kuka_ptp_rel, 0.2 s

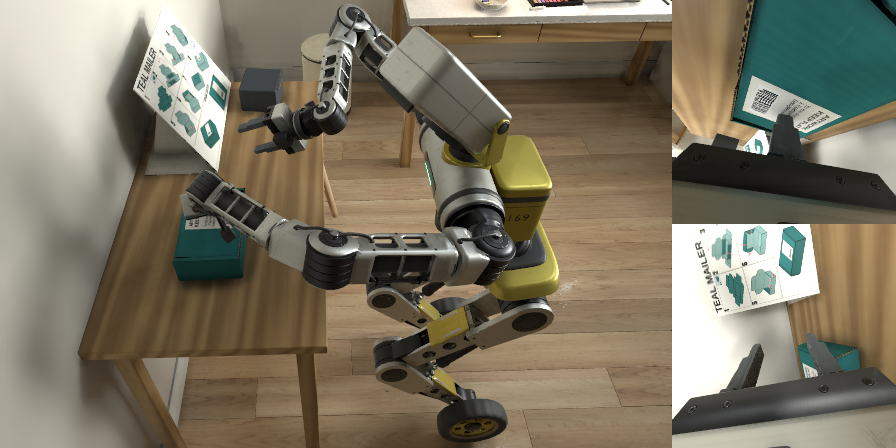R joints 123 40 -110 129 47 -90 8, 496 -174 172, 87 -24 -43, -44 -1 -90, 60. L joints 104 13 -105 59 128 -59 -37, 589 -27 88, 14 -55 -82, 97 26 -1, 0. Torso joints 203. Base. Camera 357 860 985, -4 -68 -73, -100 6 0

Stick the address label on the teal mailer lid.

R: PTP_REL {A1 -0.15, A2 -0.02, A3 -0.11, A4 -0.05, A5 -0.17, A6 0.08, A7 0.07}
L: PTP_REL {A1 2.99, A2 4.31, A3 -2.35, A4 11.89, A5 -1.61, A6 4.81, A7 6.12}
L: GRIP(0.4)
SET_torso({t1 0.8})
